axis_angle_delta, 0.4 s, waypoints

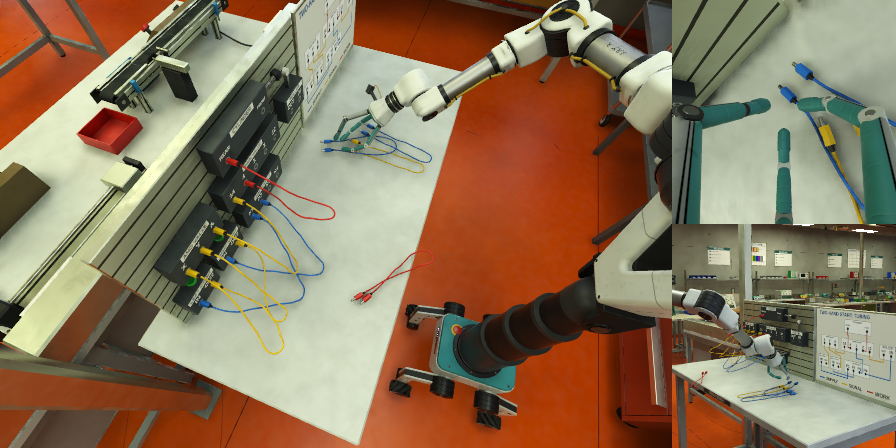R 701 -392 53, 65 31 -69, -63 -29 -72, 35, tips 0 -24 199, 21 12 200, -21 12 200. Base. Camera 484 374 899, 14 -47 -87, -95 -31 2

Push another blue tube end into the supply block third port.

position: 3.0 0.6 -2.2; rotation: 0.11 0.02 -0.99 1.5; gripper: 2.1; thumb: 0.0 0.6 -0.1; index: -0.8 -0.5 -0.2; middle: 0.8 -0.5 -0.2
base: 0.0 0.0 0.0
